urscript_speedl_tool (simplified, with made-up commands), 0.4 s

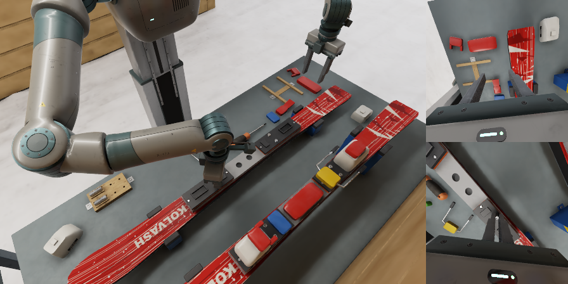R -14 685 332, 0 100 0, -17 0 -99, 10. L 384 655 795, 0 100 0, 62 0 -79, 68. Base. Camera 801, -3 81 58, 100 4 0

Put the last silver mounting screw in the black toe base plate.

right: speedl(in_tool([-0.001, 0.002, 0.009, -0.01, 0.02, 2.11]), a=5)
right: rq_move(254)
left: speedl(in_tool([0.000, 0.000, 0.000, 0.00, 0.00, 0.00]), a=5)
left: rq_move(120)
set_base([0.000, 0.000, 0.000])
